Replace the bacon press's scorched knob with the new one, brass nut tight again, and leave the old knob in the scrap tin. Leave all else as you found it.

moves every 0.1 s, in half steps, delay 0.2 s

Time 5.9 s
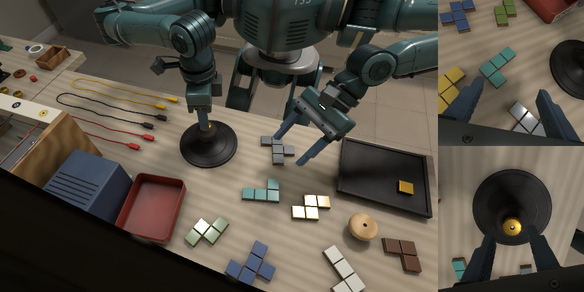C555 R486616348499600500509500600042e432578399 L530616324442575468452500588069e636564354

R500500500500588498500
R500500500500588500500
R500500500500590500500e502484504
R500500500500570500500
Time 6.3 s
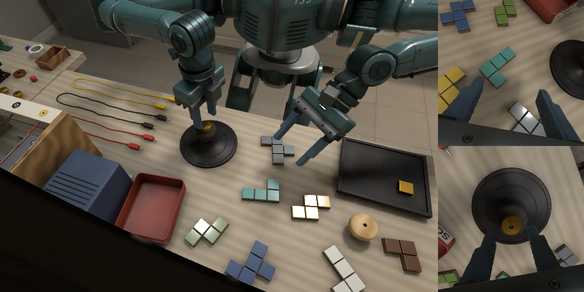C555 R486616348500600500567500574042e432573400 L530616324442575468452500588069e636564353

R500500500500534498500
hold
R500500500500500500500
hold
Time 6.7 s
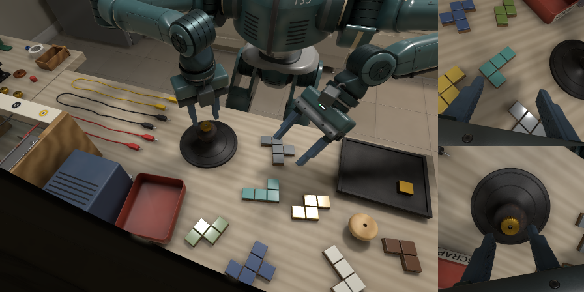C555 R486616348500600500594500535042e432571401 L530616324442575468452500588069e636564354

R500504500500506500500
R498514500500518500500
R498524502502528500500
R500530502502534500500
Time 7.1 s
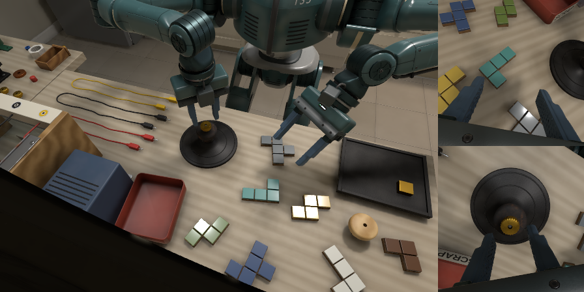C555 R486617348500600500594500533042e432571401 L530616324442575468452500588069e636564354

R500530502500534500500
R498526502500532500500
R498518502500522500500
R500508500500510500500
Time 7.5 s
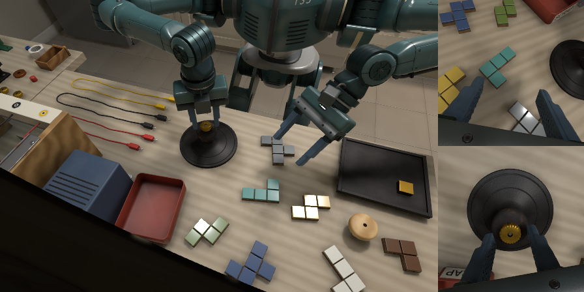C555 R485622349500600500599500511042e432573401 L530616324442575468452500588069e636564354

hold
hold
R502502500500500500460
R502504500500500500460
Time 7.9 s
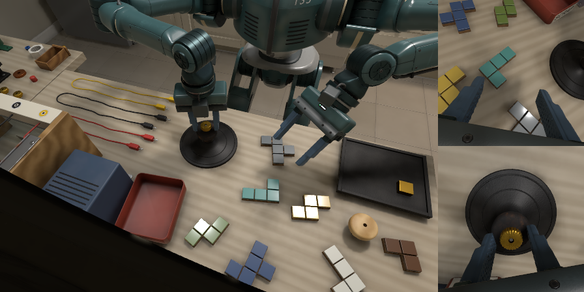C555 R485625349500600500600500500042e431574401 L530616324442575468452500588069e636564354

R502504500500494500463
R500500500500486500500
R502500500500476500500
R502500500500466500500
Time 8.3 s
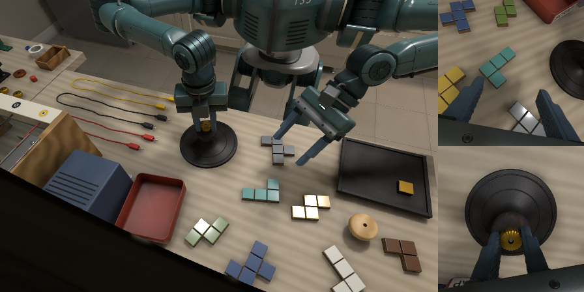C555 R485625349500600500600500502026e431574401 L530616324442575468452500588069e636564354

R502500500500452500500
R502500500500446500500
R502500500500464500500
R502500500500486500500
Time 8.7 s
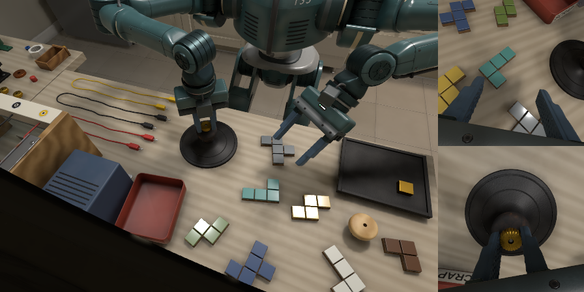C555 R485625349500600501597500526026e431575401 L530616324442575468452500588069e636564354

hold
hold
R502500500498476500500
R502500500498450502500
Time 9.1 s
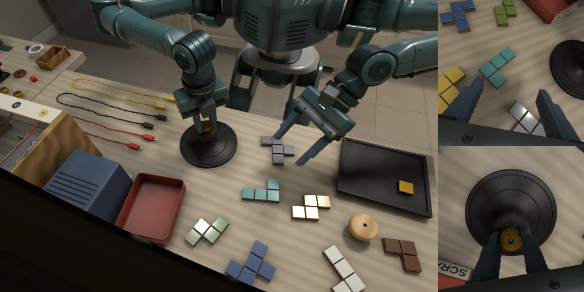C555 R485625349500600501591500541026e431576401 L530616324442575468452500588069e636564354

R502500500500424502500
R502500500500404502500
R502500500500394500500e500502500
R502500500500394500500
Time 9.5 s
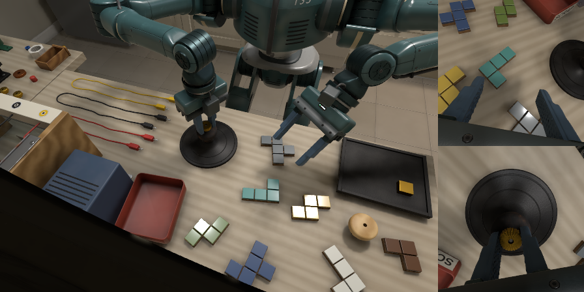C555 R485625349499600500574500568026e431577400 L530616324442575468452500588069e636564354

R502500500498394500500
R502500498498392500500
R502500498498392500500
R502500498498394500500
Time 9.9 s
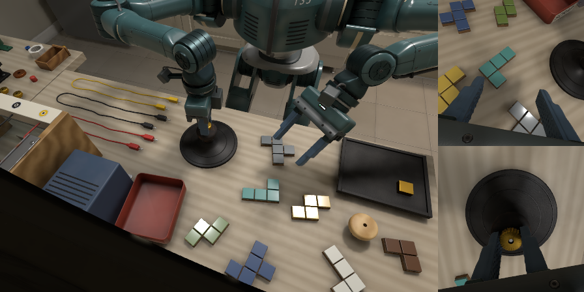C555 R485625349500600500506500600025e431578400 L530616324442575468452500588069e636564354

R502500498498394500500
R502500498498392500500
R502500498498392500500e500500500
R502500498498394500500
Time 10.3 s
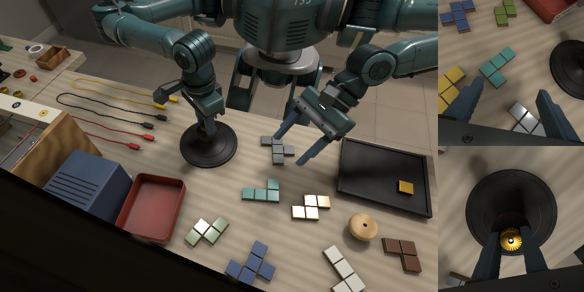C555 R485625349500600500434500575025e431580400 L530616324442575468452500588069e636564354

R502500498498394500500
R502500498498394500500
R502500498498392500500
R502500500498400500500 L500500500
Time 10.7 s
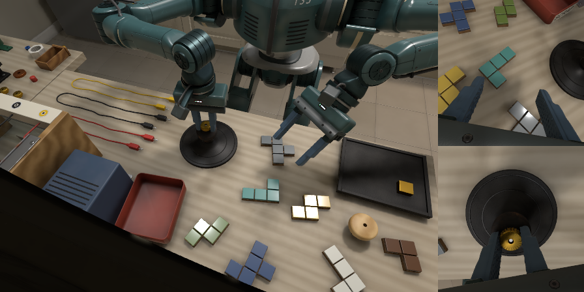C555 R485625349500600500400500508025e431581400 L530616324442575468452500588069e636564354

R502500500500436500500
hold
hold
hold
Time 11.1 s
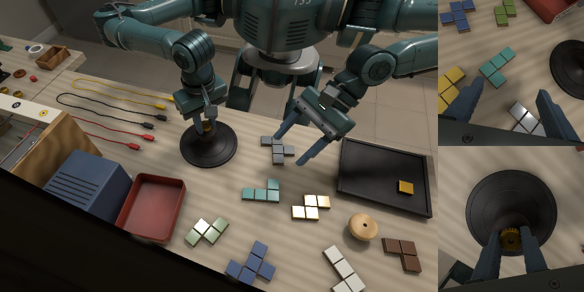C555 R485625349501600500416501445025e431583399 L530616324442575468452500588069e636564354

R502502498500522500510
R502502498500550500500
R500500500500580500500
R498500500500602500500
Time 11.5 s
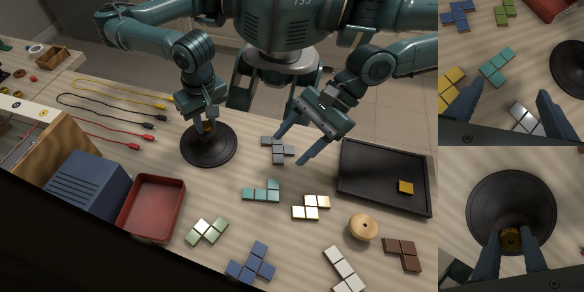C555 R486625349501600500414501448030e431583399 L530616324442575468452500588069e636564354

R498500500500612500500e498486504
R500500500500614498500
R500498500500614498500
R500500500500614500500
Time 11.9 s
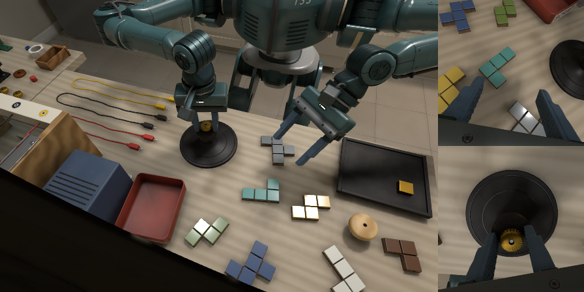C555 R485625349500600500401500514035e431581400 L530616324442575468452500588069e636564354

R500500500500614500500
R500500500500614500500
R500500500500614498500
R500500500500614498500e500488502
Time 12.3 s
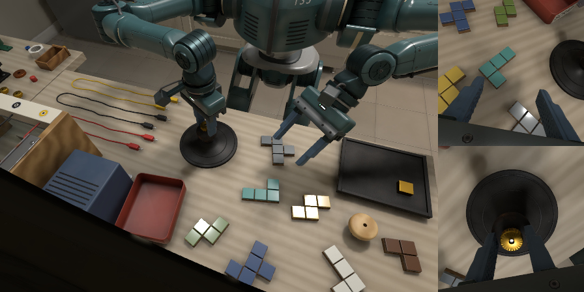C555 R486625349500600499444500583035e431580400 L530616324442575468452500588069e636564354

R500500500500614498500
R500500500500614500500
R500500500502614500500
R500498500500614498500
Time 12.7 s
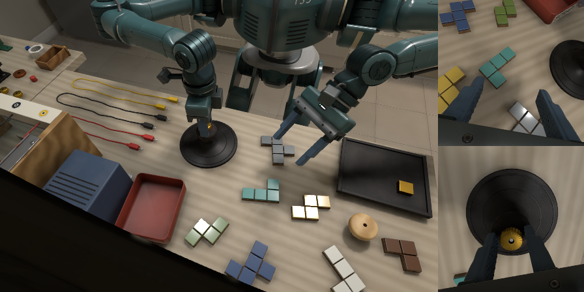C555 R485625349500600499524501597035e431578400 L530616324442575468452500588069e636564353

R500500500500616498500e500484504
R500500500500616500500
R502500500500614500500
R500500500500614500500
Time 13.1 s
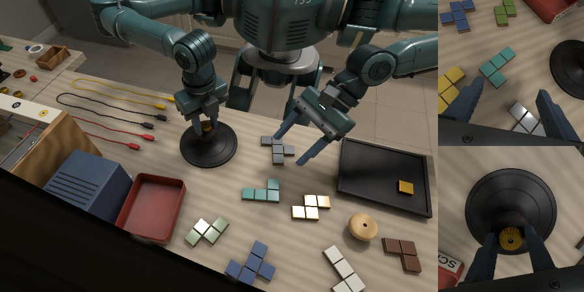C555 R485625349500600500588500547035e431576401 L530616324442575468452500588069e636564353

R500500500500614498500
R500500500500614498500
R500500500502614498500
R500500500502614500500e502482504
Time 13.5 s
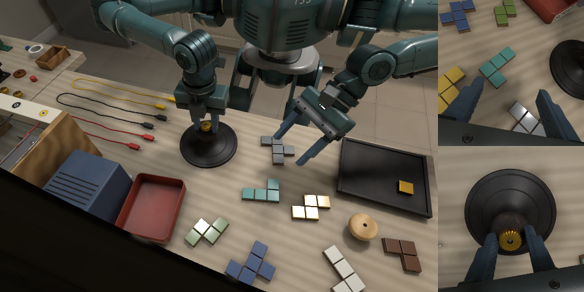C555 R485625349500600500594500466035e431573401 L530616324442575468452500588069e636564353

R500500500500614500500
R502498500500614500500
R500500500500614498500
R500500500500606498500
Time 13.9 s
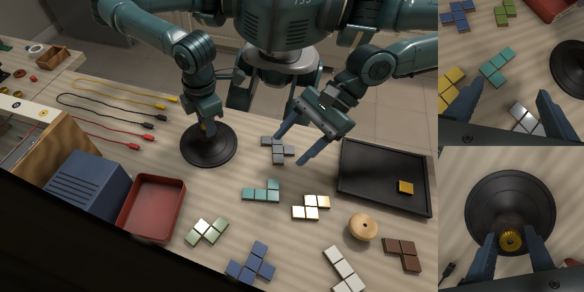C555 R486625349500600500538500408035e432570402 L530616324442575468452500588069e636564353

R500500500500568500500
R500500500502526500500
hold
R500500500500500500500
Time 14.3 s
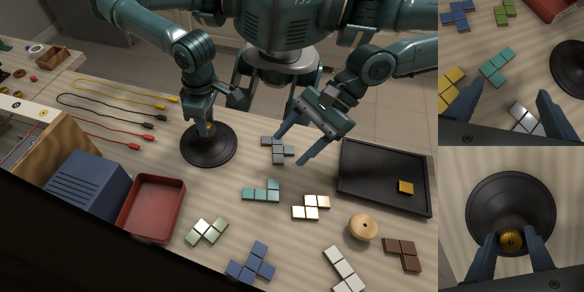C555 R485625349500600500469500405035e432568402 L530616324442575468452500588069e636564353

hold
hold
R500500502500488500465
R498500502500472500500
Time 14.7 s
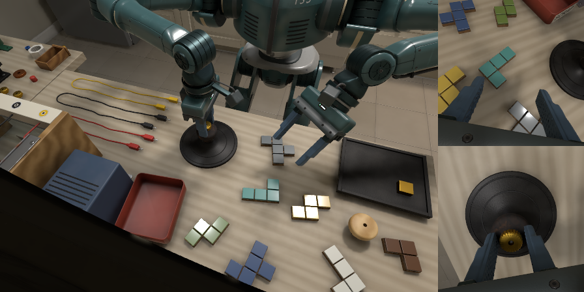C555 R486625349500600500467500406035e432568402 L530616324442575468452500588069e636564353

R498500502500444500500
R500500500500418500500
R500500500500402500500e500508498
R500500500498396502500
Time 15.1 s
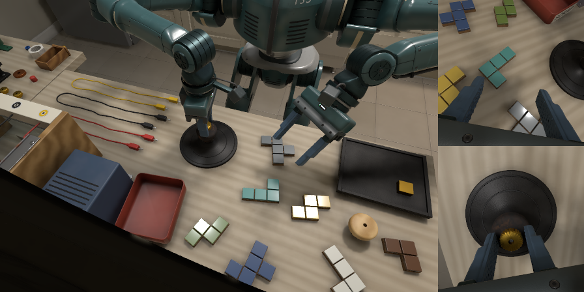C555 R485625349500600500488500401035e432569402 L530616324442575468452500588069e636564353

R500500500498392502500
R500500500500392500500
R500500500500392500500
R500500500500392502500
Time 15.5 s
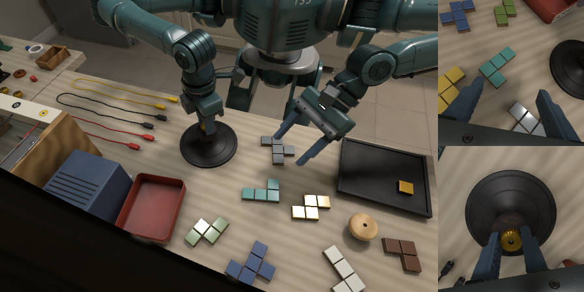C555 R485625349500600500559500419025e432571402 L530616324442575468452500588069e636564354

R500500500500390502500
R500500500498390500500e500506498
R500500500498392500500
R500500500498392502500
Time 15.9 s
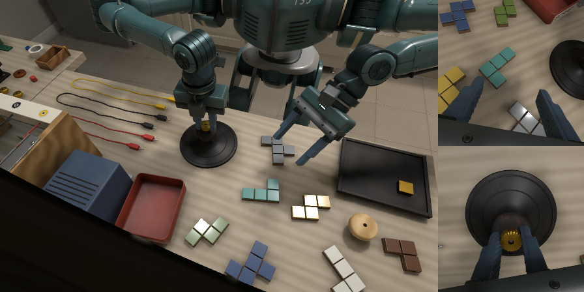C555 R485625349500600501599500485025e431574401 L530616324442575468452500588069e636564354

R500500500500392502500
R500500500500392502500
R502500500500390502500
R502500500498390502500
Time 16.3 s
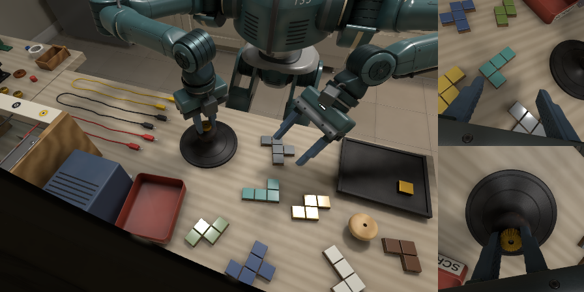C555 R485625349500600500580500560025e431576401 L530616324442575468452500588069e636564353

R502500500498392500500e500502500
R502500500500392500500
R502500500500392500500
R502500500500390500500
